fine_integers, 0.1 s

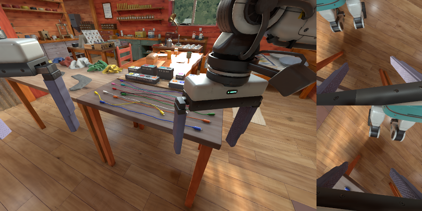R 337 -157 161, 0 0 -100, 0 100 0, 128. L 386 208 219, 0 0 -100, 0 100 0, 128. Base. Head -9 33. Camera 156 -14 402, 83 -13 -55, -15 -99 0
33672,-15698,16121,20,31390,31,12800,38629,20827,21913,-20,31389,18,12800,0,0,0,-1530,5787

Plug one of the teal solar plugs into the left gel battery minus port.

33824,-15639,16058,17,31419,12,12800,38746,20912,21813,-23,31415,-1,12800,2742,97,630,-1528,5795
